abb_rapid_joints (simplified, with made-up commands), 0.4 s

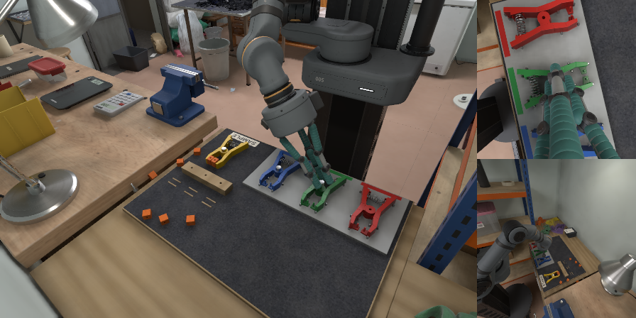R joints 94 -110 46 96 41 47 -157, 439 117 67, 1 55 -83, 88 39 27, 16. Torso joints 762. Base. Camera 902 260 529, -59 -48 -65, -59 81 -7
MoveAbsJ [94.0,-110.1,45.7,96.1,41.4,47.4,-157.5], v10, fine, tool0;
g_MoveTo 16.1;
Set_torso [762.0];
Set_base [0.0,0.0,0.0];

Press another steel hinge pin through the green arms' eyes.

MoveAbsJ [94.5,-110.6,46.7,96.1,42.4,46.7,-158.3], v20, fine, tool0;
g_MoveTo 9.2;
Set_base [0.0,-0.1,0.0];
